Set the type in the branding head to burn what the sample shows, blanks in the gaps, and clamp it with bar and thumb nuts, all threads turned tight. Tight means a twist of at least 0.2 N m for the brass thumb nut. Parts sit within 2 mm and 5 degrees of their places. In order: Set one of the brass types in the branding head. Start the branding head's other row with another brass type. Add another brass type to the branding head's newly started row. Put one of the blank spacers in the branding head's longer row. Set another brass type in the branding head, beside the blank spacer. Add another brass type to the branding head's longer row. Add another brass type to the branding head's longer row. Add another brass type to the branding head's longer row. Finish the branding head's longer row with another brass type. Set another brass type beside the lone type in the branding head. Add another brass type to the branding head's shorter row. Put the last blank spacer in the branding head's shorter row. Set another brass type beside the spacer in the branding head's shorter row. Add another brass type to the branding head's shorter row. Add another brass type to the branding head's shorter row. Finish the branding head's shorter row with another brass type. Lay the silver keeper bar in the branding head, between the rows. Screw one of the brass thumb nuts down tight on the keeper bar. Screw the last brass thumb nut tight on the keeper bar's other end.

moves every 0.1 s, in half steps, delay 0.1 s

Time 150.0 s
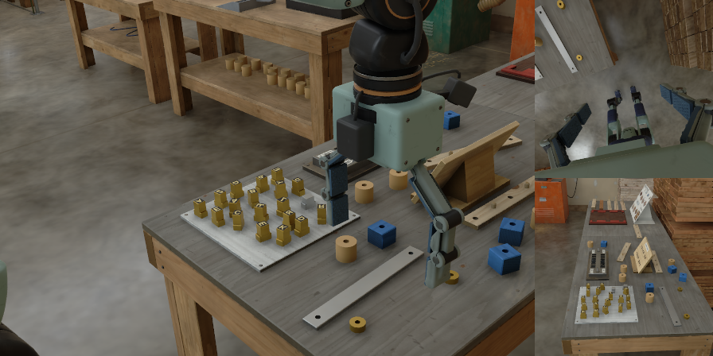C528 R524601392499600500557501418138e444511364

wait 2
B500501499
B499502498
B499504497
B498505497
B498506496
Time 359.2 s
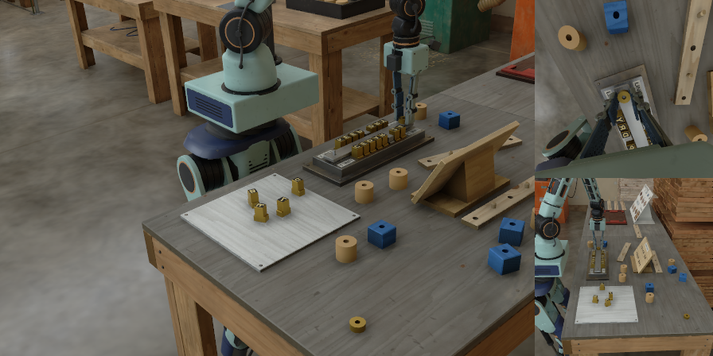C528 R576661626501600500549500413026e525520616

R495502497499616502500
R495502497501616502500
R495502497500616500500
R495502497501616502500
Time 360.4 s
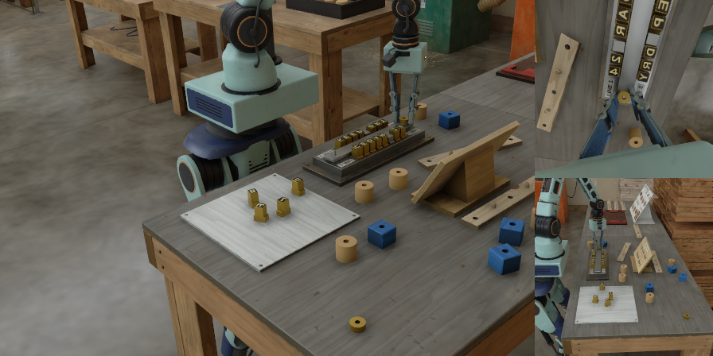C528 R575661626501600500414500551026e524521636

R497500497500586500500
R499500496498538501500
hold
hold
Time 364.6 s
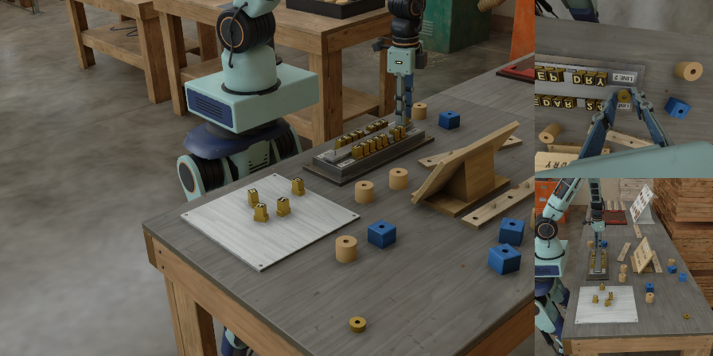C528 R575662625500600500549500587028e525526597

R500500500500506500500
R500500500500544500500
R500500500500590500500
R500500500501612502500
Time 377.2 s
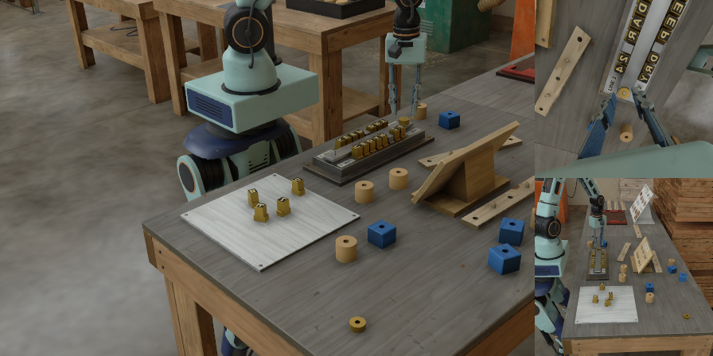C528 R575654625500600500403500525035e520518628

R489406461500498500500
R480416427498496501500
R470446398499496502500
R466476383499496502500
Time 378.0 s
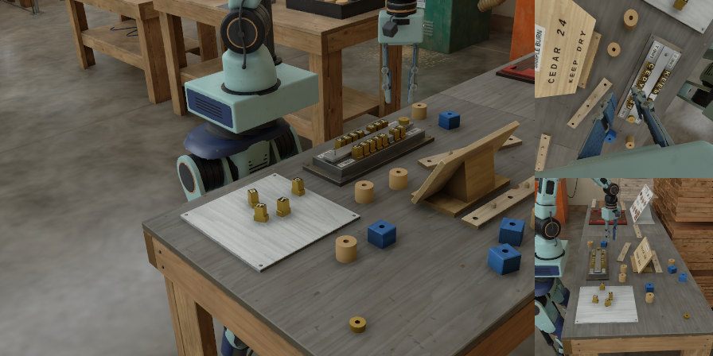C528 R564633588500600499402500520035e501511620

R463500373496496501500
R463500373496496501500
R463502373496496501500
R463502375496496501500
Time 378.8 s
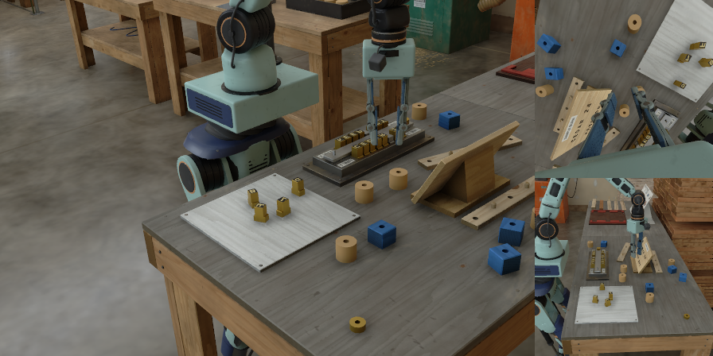C528 R548633534499600496401500514035e510516602

R466502377496496499500
R463500375496494499500
R463500375
R464500379496496501500
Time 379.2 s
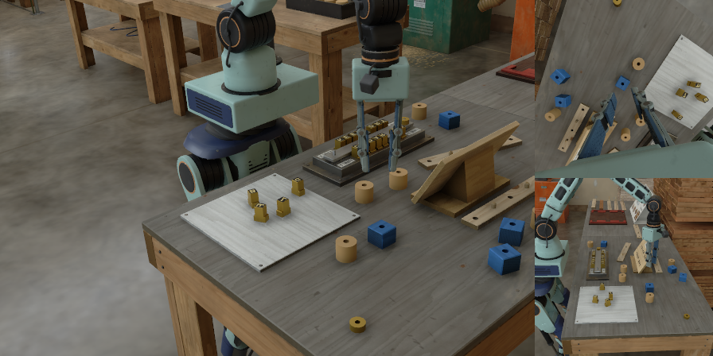C528 R540633507500600495401500510035e514524587

R463500375496496501500
R464502377496496499500
R463502375496496499500
R464504377496496499500
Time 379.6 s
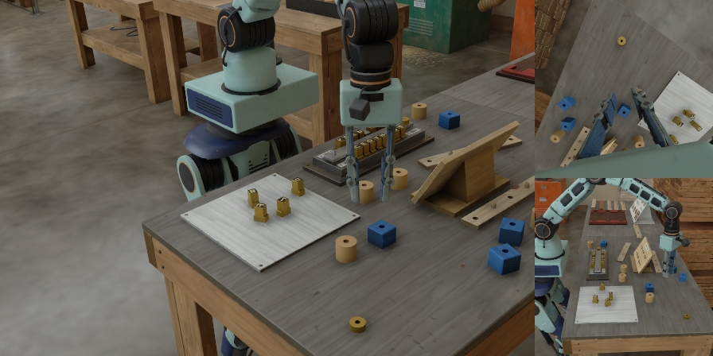C528 R532633480499600494400500508035e514536569

R466514385496496499500
R470528390496496499500
R475560411496496499500
R482596434496496499500
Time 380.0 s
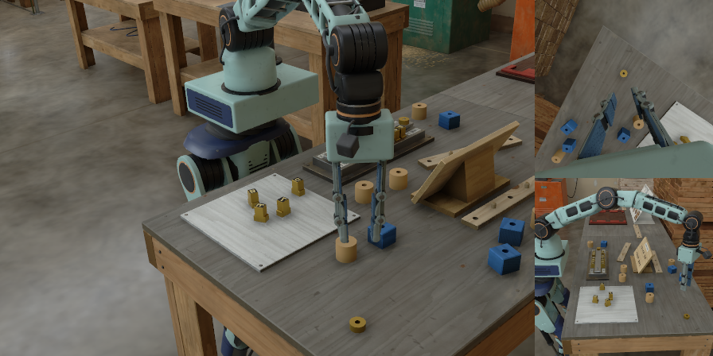C528 R524637456500600492400500504035e509558550

R492612463
R500612484
R503590495
R504566499
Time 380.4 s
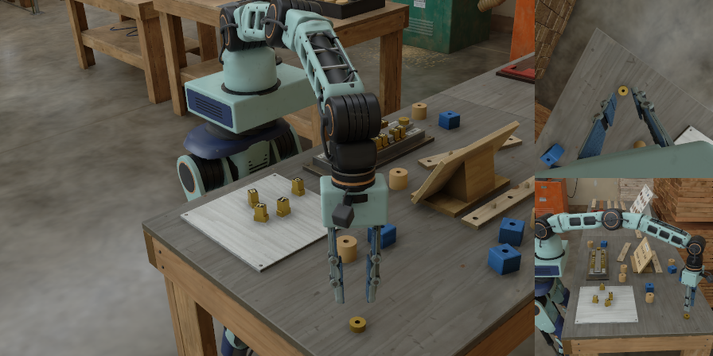C528 R522661449500600491400500503035e506577541

R504536499498498501500
R502516501
hold
hold
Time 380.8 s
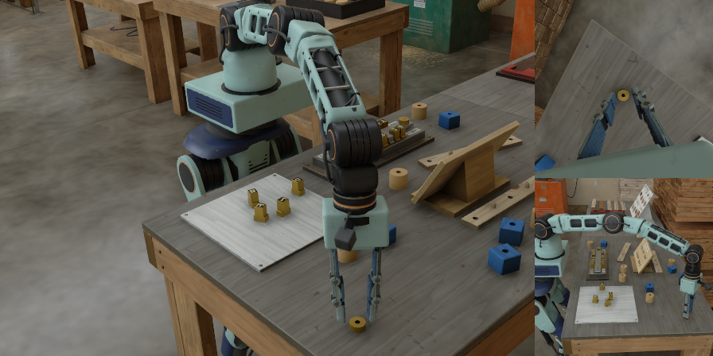C528 R523668449500600491400500502035e507581540

hold
hold
R502506501500508500500
R505512505500516500500
R504512505500518500500
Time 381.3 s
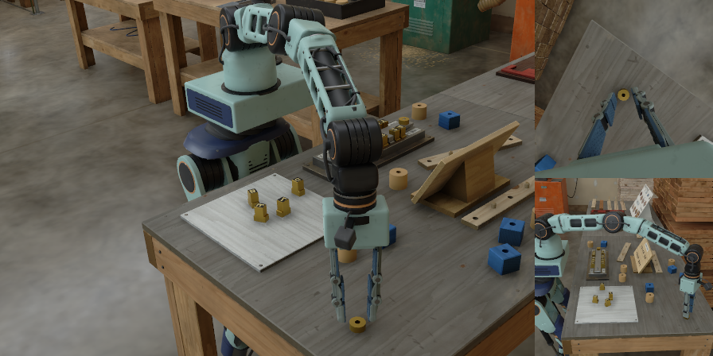C528 R523668449500600491400500504035e507581541

R501510502500516500500
R500512500500510500500
R500516500500504500500
R500512500
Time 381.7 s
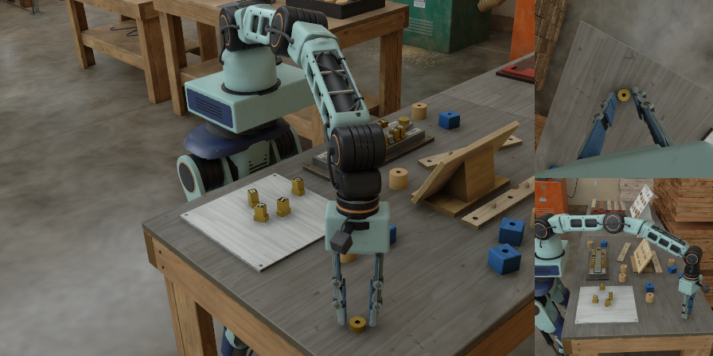C528 R523671450498600491401500516035e508582541

R500508500
hold
hold
R500500500500500500465
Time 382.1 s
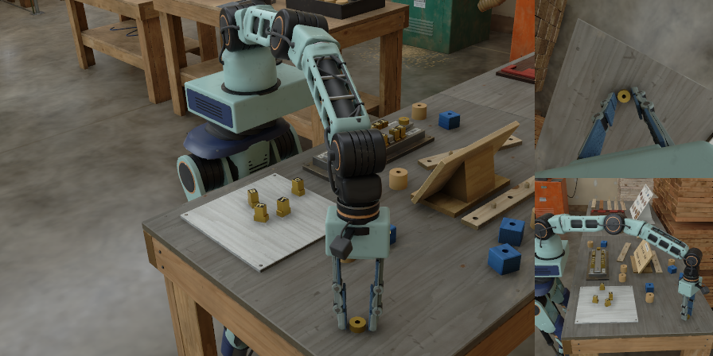C528 R523673450498600491401500516035e509583540

hold
hold
hold
hold
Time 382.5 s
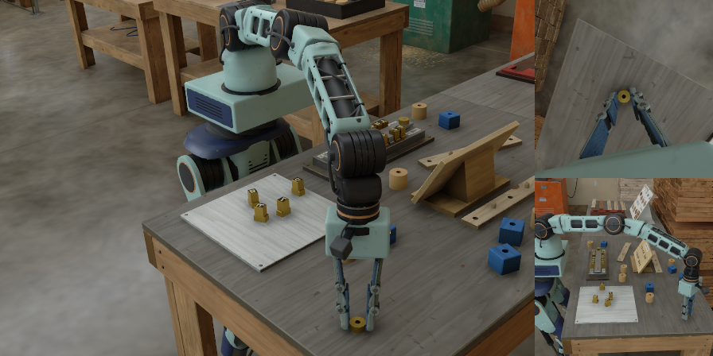C528 R523673450498600491401500516026e508583540

hold
hold
hold
R500492500
R500484500
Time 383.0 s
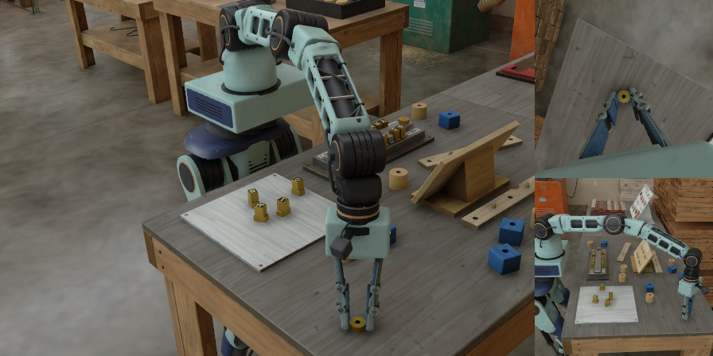C528 R523673450498600491401500516025e508583540

R501470502
R501460502
R500444500
R500434500
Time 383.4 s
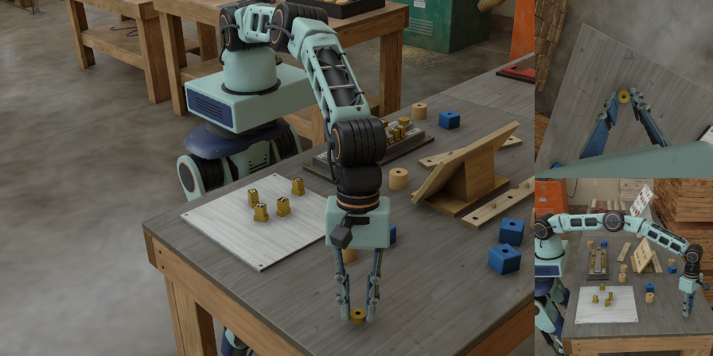C528 R524667450499600490401500516025e509579541

R500434500
R500448500
R499470498
hold
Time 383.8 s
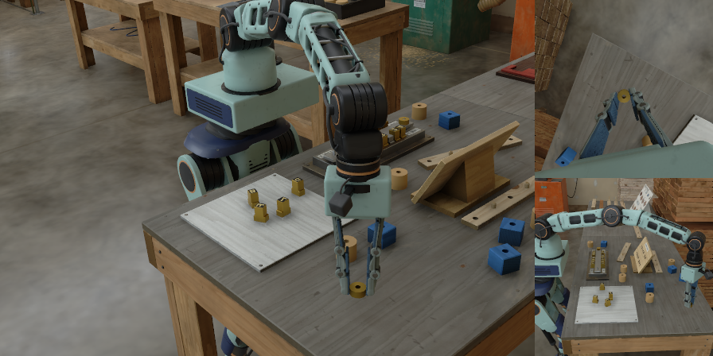C528 R524654450498600490401500516025e508574542

R500500500
hold
B499499500
B493495500
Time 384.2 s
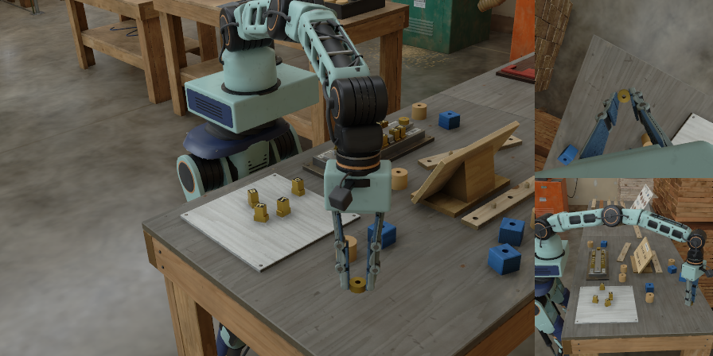C528 R523652450498600491401500516025e508574542

B481488500
B468480500
B458474500
B453471500
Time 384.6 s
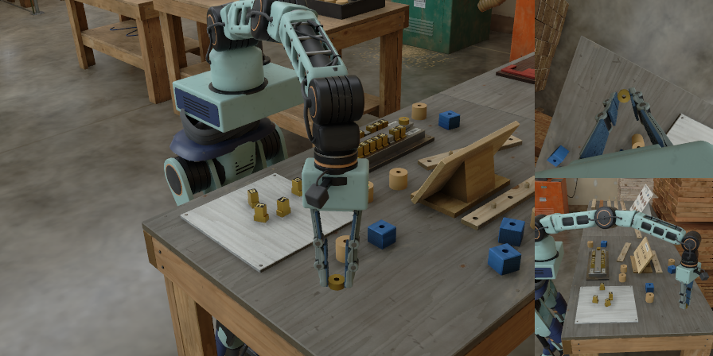C528 R513652454498600491401500516025e499575545

B454472500
B460475500
B470481500
B483489500
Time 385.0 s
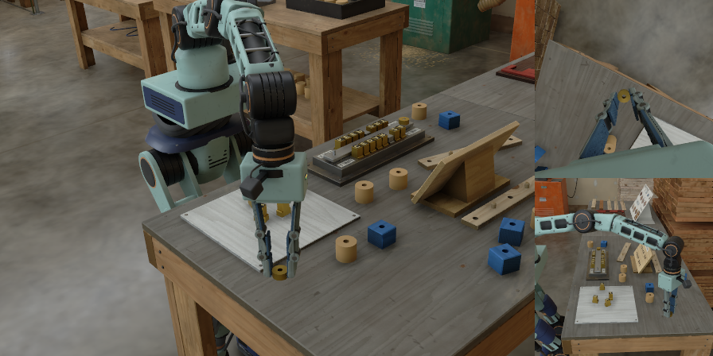C528 R491652461499600490401500516025e478574553

hold
hold
hold
hold
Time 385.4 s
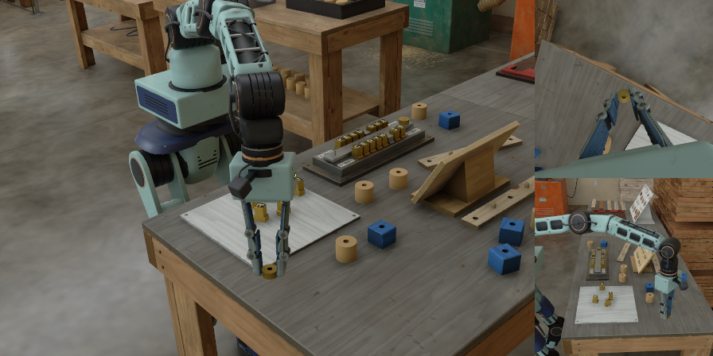C528 R489652462498600491401500516025e473574554

hold
hold
R507498525500496500500
R516496552500488500500
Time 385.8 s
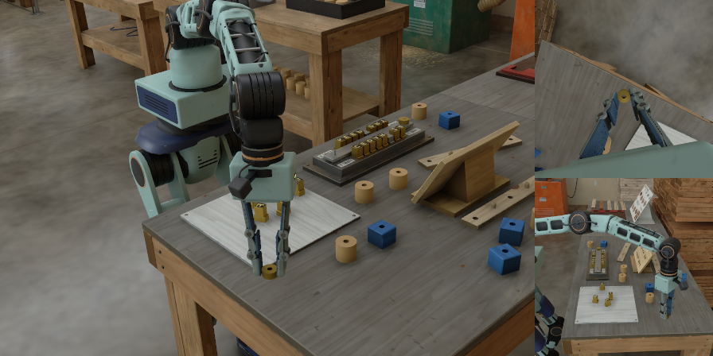C528 R489653462498600491401500516025e473574554

R525492576500466500500
R526494588501442502500
R524496587501430502500
R523496583502426501500
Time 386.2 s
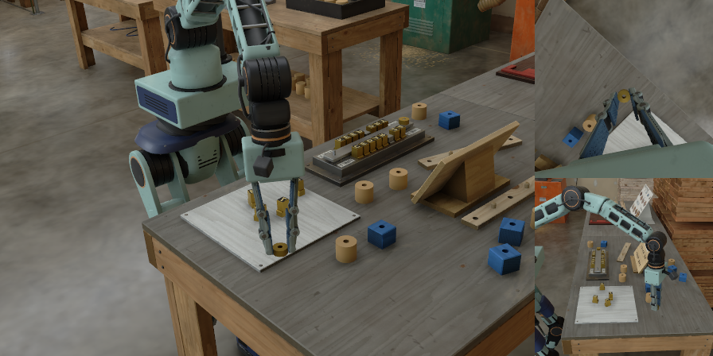C528 R494652479502599489401500484025e476553565

R521498577504424501500
R521498575502422501500
R523496577502424499500
R523496577502424499500
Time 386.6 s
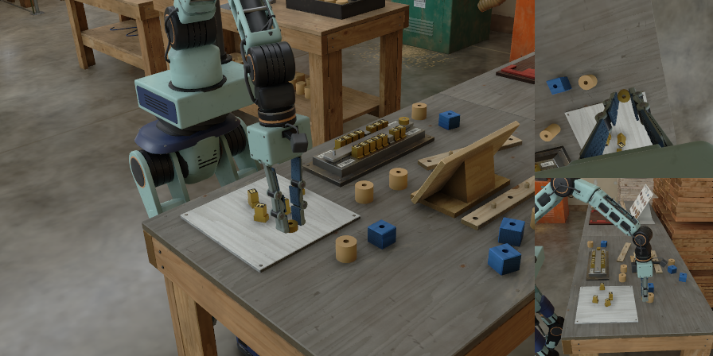C528 R499651496506599492426499432025e473540573

R523496575502424501500
R523498575502424501500
R523496575502424499500
R523496575502424499500
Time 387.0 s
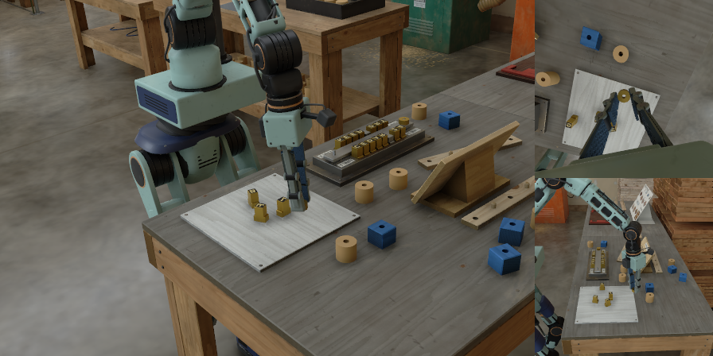C528 R504650512509600497475499403025e468533579

R523496575502424499500
R523498577502424499500
R523498577500424500500
R523496577501424502500
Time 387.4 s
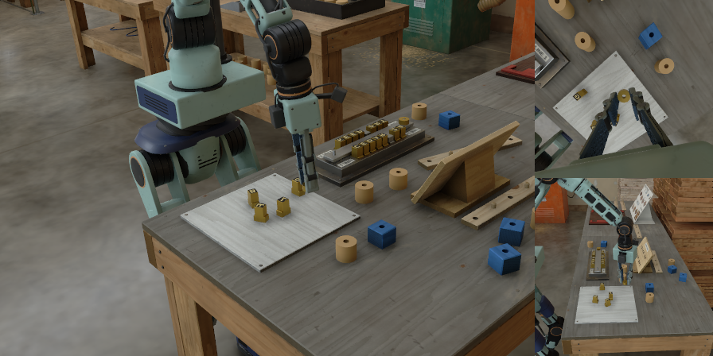C528 R509650529509600503532499405025e464528584

R523496577502424501500
R523496577502424499500
R521496575502424499500
R521496575500424500500
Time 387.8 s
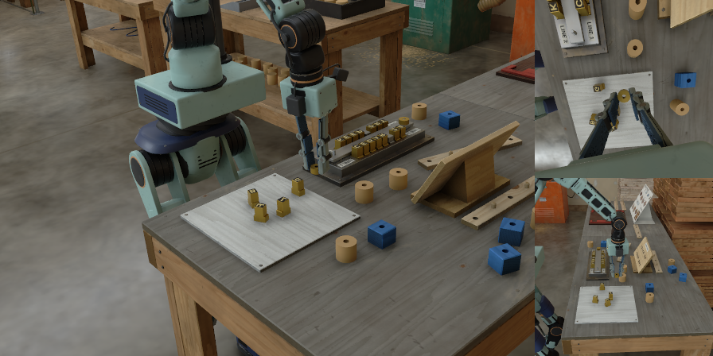C528 R514649545506600507579500439025e462524588

R523498575500424500500
R523496577502424499500
R523496577502424501500
R523498577502424499500
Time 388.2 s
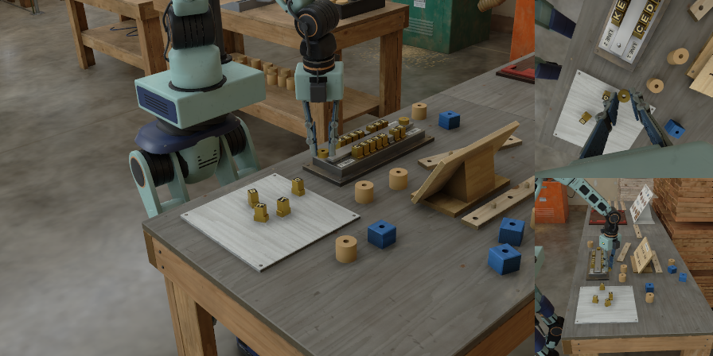C528 R519648562501600509600500492025e463522591

R523498585502426499500
R525500591500434500500
R524512578500458500500
R519524561502480499500
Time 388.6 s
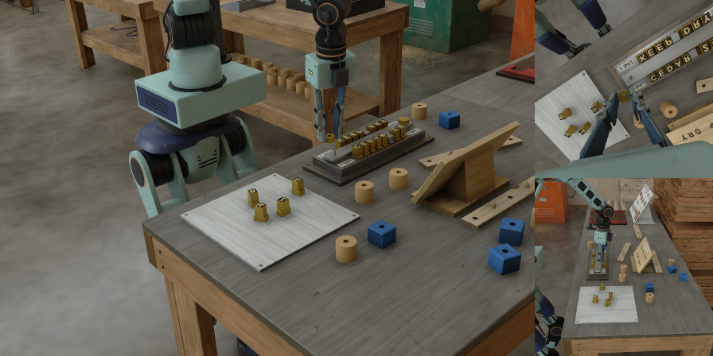C528 R524649580496600508591501542025e465521595

R509532533
R503532510
R501530502
R500524500
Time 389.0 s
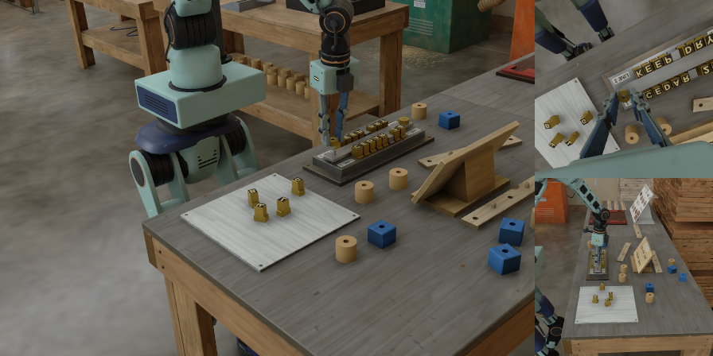C528 R526655586495599509588500547025e469523594

R500514500
hold
R500500500
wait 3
R502500499
R504504499
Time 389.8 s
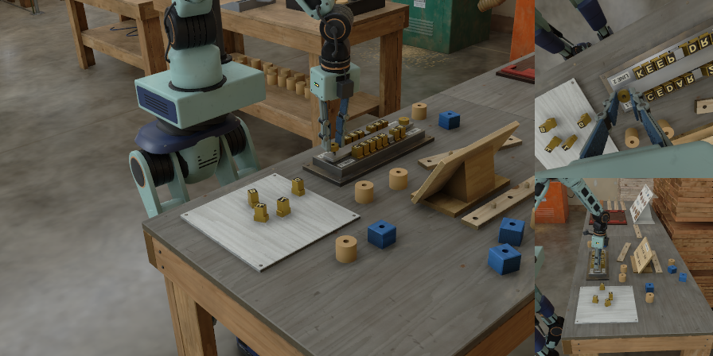C528 R526658586495600509588500547025e471524592

R502508499
R500510500
R500510500
R500508500
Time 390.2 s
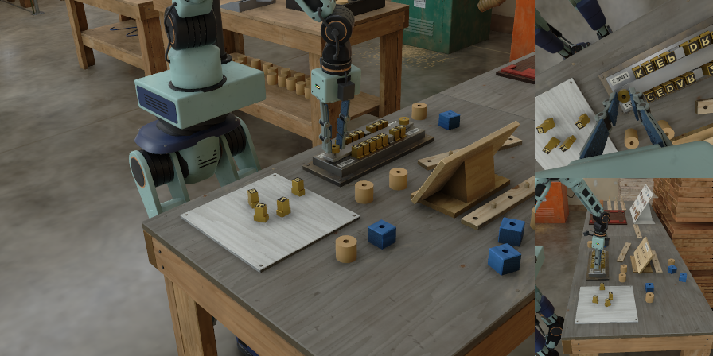C528 R527659586495599509588500547025e472525591

hold
hold
R500500500
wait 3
R500500500500500500512
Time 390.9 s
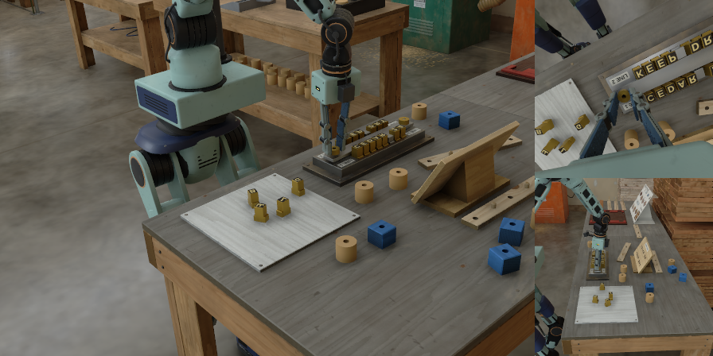C528 R527660586495600509588500547025e472526591

hold
hold
hold
R500500500498500499500
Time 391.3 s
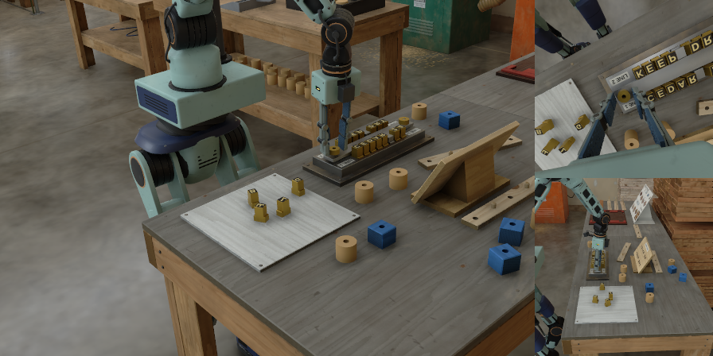C528 R527660586495600509588500547037e472526591

R501502502488500495500
R499504502485500492500
R499502504490500492500
R498500501495500497485
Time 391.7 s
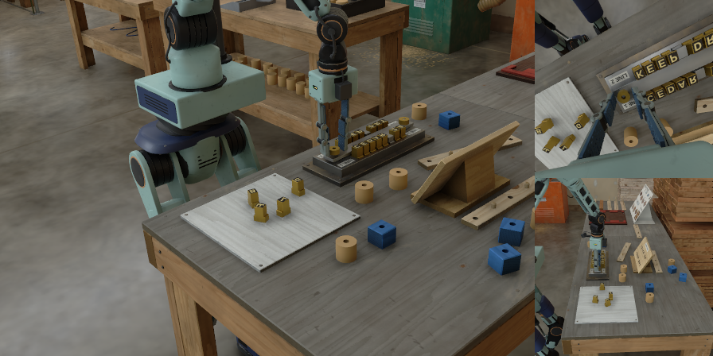C528 R527661587499600502588500547037e473523595

hold
hold
hold
R500500500500518500500
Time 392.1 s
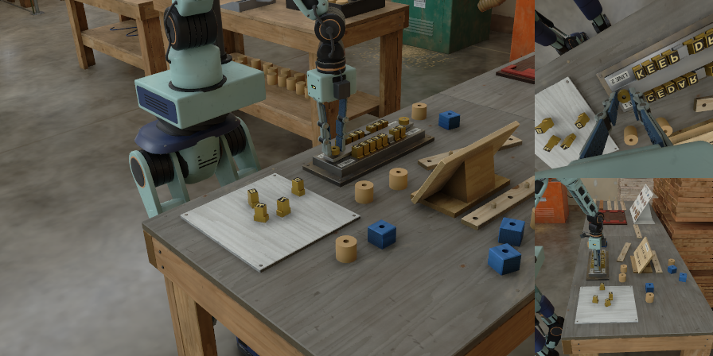C528 R527661586500600500588500547026e473522596

R500500500500562500500
R500500500500600500496
R500500500501614502500
R500502500501614502500
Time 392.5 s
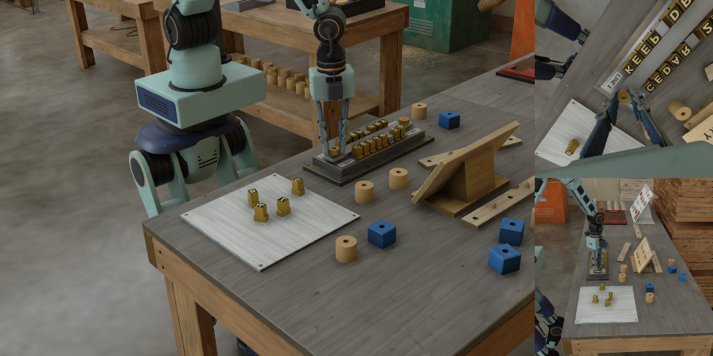C528 R527661587500600500600500496026e475521600

R499502498500614500500
R499502498500616500500
R498502499500616500500
R498502499501616502500
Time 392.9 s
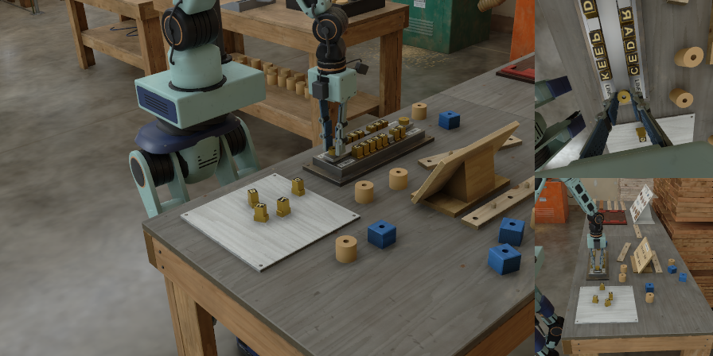C528 R527661587500600500561500421026e478520606

R498502499501616502500
R498502499501616502500
R498502499500616500500
R496502499500616500500
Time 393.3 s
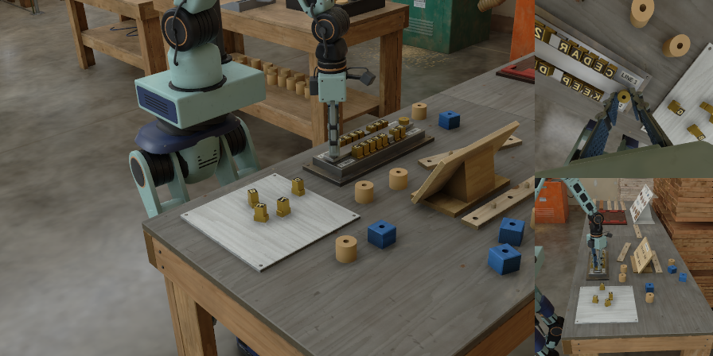C528 R527661586500600500479500402026e482520611

R496502499501616502500
R496502499501616502500
R496502499500616500500
R496502499500616500500
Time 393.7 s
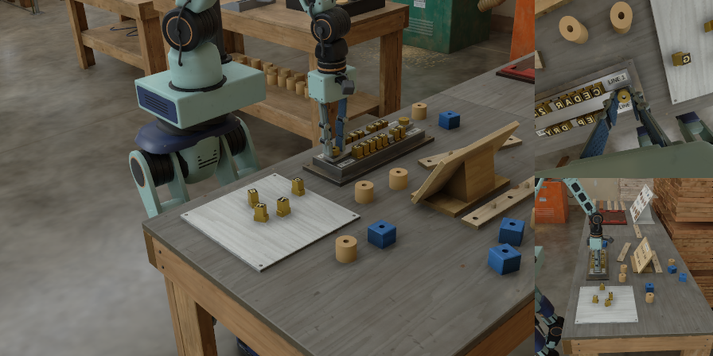C528 R527661586500600500412500453026e485520617

R496500499500616500500
R496500499501618502500
R496500499500616500500
R496500499498616501500
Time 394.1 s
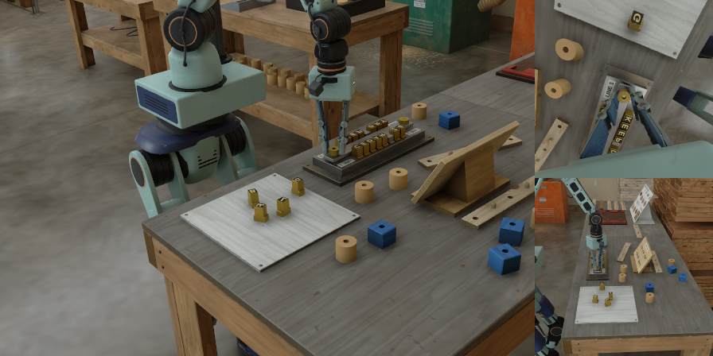C528 R527661587500600500408500538026e489521623

R496500499499616502500
R498500499500616500500
R498500499500614500500
R498500499498596501500
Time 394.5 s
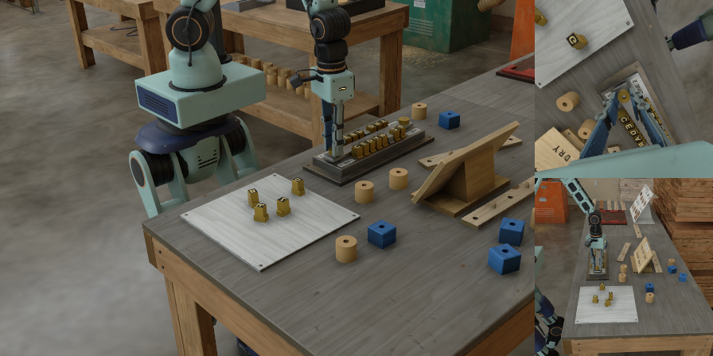C528 R527661587501600501470500595026e493522629

R497500497499554502500
hold
hold
R500500500500500500500
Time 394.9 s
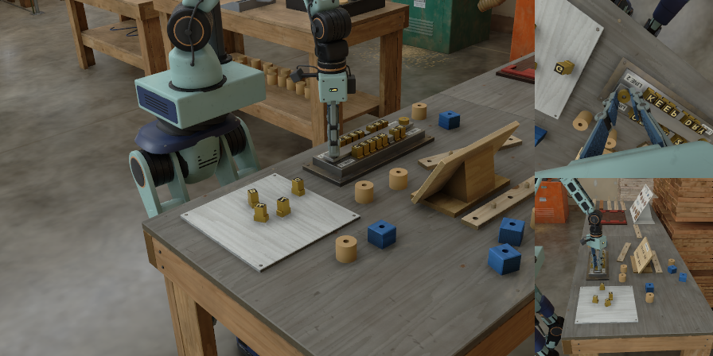C528 R527661587500600500504500600026e495523633

hold
hold
hold
R499500498500498500512
hold
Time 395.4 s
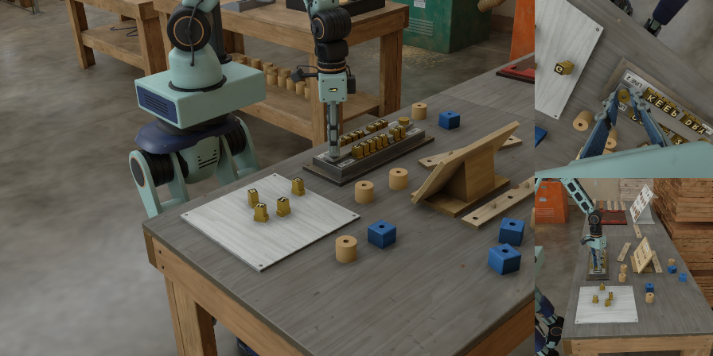C528 R527661587500600500504500600026e495523633

R500500500500500500500
hold
hold
R498500499500470500500
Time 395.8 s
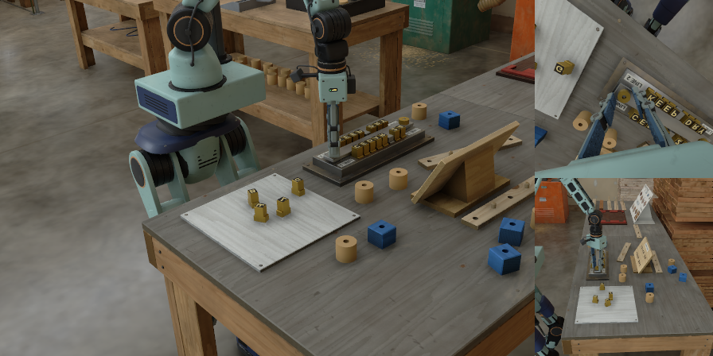C528 R527661587500600500504500600038e495523633

R498500499500424500500
R498500499500394500500
R499500498500386500500
R500500500500388500500
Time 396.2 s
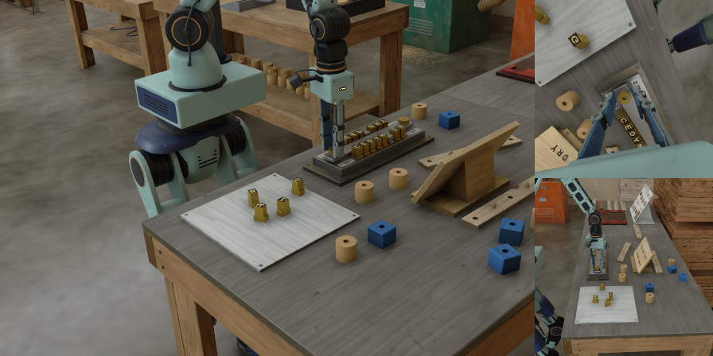C528 R526661586500600500448500585038e493522629

R502500501500388500500
R500500500501386502500
R500500500501388502500
R500500500500388500500
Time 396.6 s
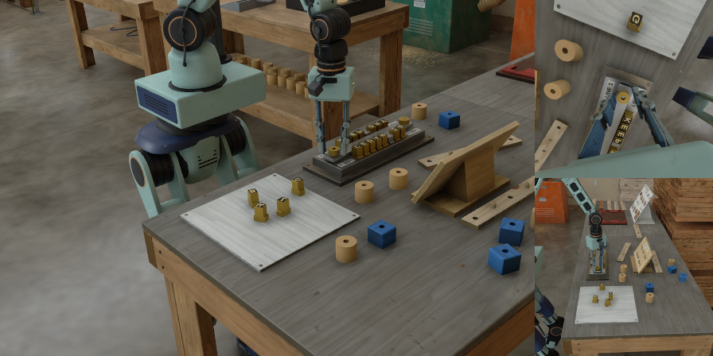C528 R526661586499600500401499517038e489521623

R500500500500388500500
R500500500500388500500
R502500499502386499500
R501500502502388501500
